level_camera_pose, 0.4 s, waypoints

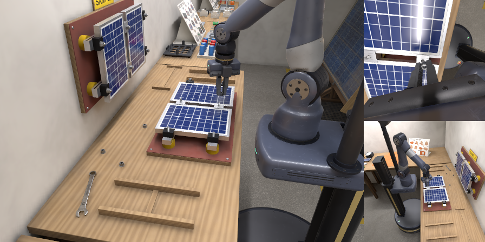R 152 472 994, 0 100 1, 98 0 18, 12. Base. Camera 604, 0 52 86, 100 -1 0
R538618498500600501598500518012 B500500500

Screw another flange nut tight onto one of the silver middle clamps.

R537617496499600500595501532000
